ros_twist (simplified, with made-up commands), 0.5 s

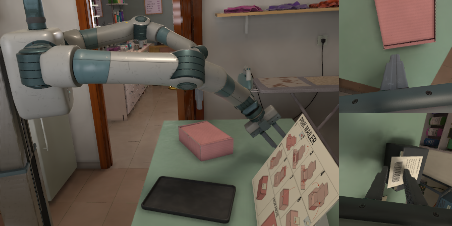R 900 -276 82, 60 -22 -77, 72 -26 64, 36. L 704 131 151, 0 0 -100, -99 -11 0, 0. Base. Camera 228 -1166 610, 23 92 -33, 96 -26 -6

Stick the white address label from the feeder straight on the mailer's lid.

right_twist: {linear: {x: 0.003, y: -0.002, z: 0.035}, angular: {x: 0.01, y: -0.01, z: -0.02}}
right_gripper: {position: 0.025}
left_twist: {linear: {x: 0.000, y: 0.000, z: 0.000}, angular: {x: 0.00, y: 0.00, z: 0.00}}
left_gripper: {position: 0.000}
cmd_vel: {linear: {x: 0.000, y: 0.000}, angular: {z: 0.000}}
